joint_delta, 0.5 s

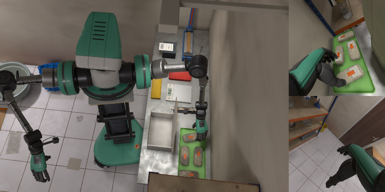R joints -14 107 12 120 79 -50 43, 453 -334 365, 0 0 -100, 100 0 0, 96, tips 15 -12 123, 21 106 124, 4 106 125, -13 107 122, -28 104 102. L joints -25 120 -52 108 93 27 23, 257 527 127, 1 -9 -100, -100 -8 0, 74, tips 15 -2 125, 21 -91 126, 4 -91 125, -12 -92 122, -28 -93 108. Torso joints 455. Base. Camera 805 138 1687, -48 5 -87, 10 99 0

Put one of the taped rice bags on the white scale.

R502499499501499499500500 L514500474514535516483501t500500500r500500500l500500500
